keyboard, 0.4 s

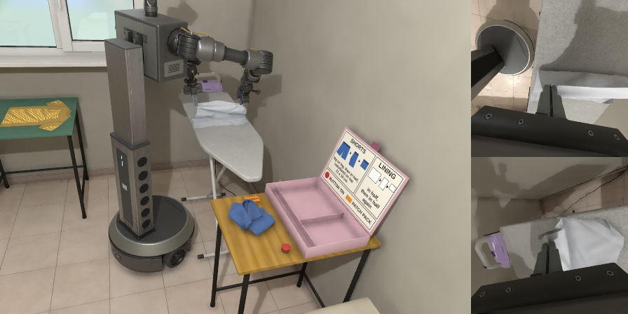R 116 864 2050, -7 83 56, 28 55 -78, 2. L -169 863 1968, 20 98 -7, 94 -18 30, 2. Base. Camera 1049, 5 53 85, 100 -9 0

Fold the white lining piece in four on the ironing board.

R> d17 f38 s54 i2 q1 j2 x2 L> d18 f37 s55 i4 q1 j1 x2
